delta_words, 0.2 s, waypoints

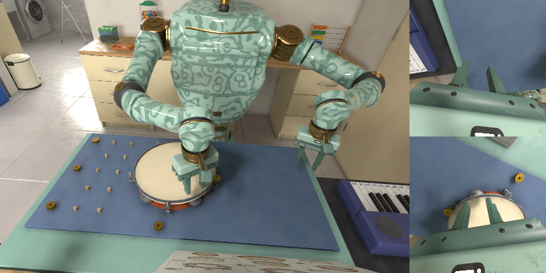R -4 494 401, 0 100 1, -86 1 -50, 35. L 347 494 505, 1 100 -1, -90 1 44, 42. Base. Camera 603, 3 62 78, 100 -5 0

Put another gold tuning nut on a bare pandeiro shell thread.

R left 49 near 36 tipnear 1 cw 4 open 5 L right 0
